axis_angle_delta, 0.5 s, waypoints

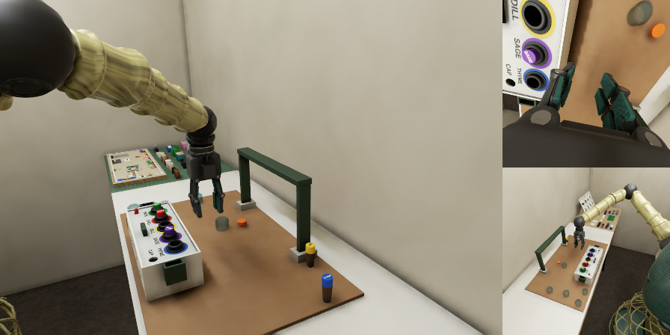R 724 -266 168, 0 -1 -100, 100 -7 0, 46. Base. Camera 435 -1068 538, 45 84 -30, 87 -48 -5

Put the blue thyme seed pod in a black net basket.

position: 8.1 -17.0 -1.5; rotation: -0.76 -0.65 -0.09 0.5
base: 0.0 0.0 0.0
